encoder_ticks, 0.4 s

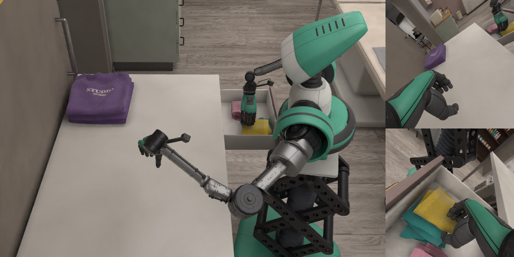R joints -30 72 5 110 94 -67 -98, 267 -360 726, 4 -14 -99, -25 96 -14, 40, tips 15 19 124, 21 74 126, 4 74 126, -12 75 122, -27 77 109. L joints 61 61 -35 90 98 -82 -39, 529 301 1025, 2 -4 -100, -51 86 -4, 40, tips 15 -19 124, 21 -74 125, 4 -75 125, -12 -75 121, -27 -76 110. Torso joints 252. Base. Camera 134 1310 2139, 19 -72 -67, -97 -26 1
1708,2862,2103,3296,3119,1290,927,40,15,19,124,21,74,126,4,74,126,-12,75,122,-27,77,109,2742,2746,1654,3073,3164,1116,1605,40,15,-19,124,21,-74,125,4,-75,125,-12,-75,121,-27,-76,110,252,0,0,2048

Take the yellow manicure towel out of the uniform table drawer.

1719,2860,2091,3291,3117,1291,925,40,15,19,124,21,75,126,4,74,126,-12,75,122,-27,76,110,2742,2746,1654,3073,3164,1116,1605,40,15,-19,124,21,-74,125,4,-74,125,-12,-75,121,-27,-77,110,252,0,0,2048
